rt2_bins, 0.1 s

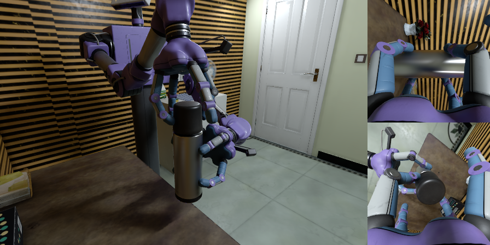R 783 -201 339, 25 -5 -97, -17 -98 0, 65, tips 0 -42 178, 116 0 177, 1 43 178, -115 0 177. L 782 -195 213, 26 -97 0, 68 18 71, 108, tips 0 63 179, 64 0 179, 0 -64 179, -63 0 179. Camera 1174 -469 485, -79 52 -33, 55 83 -2

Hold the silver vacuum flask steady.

0 128 128 128 128 128 128 189 128 128 128 128 128 128 128 128 128 128 128 128 128 128 128 128 128 128 124 128 134 128 134 128 128 128 122 128 122 128 128
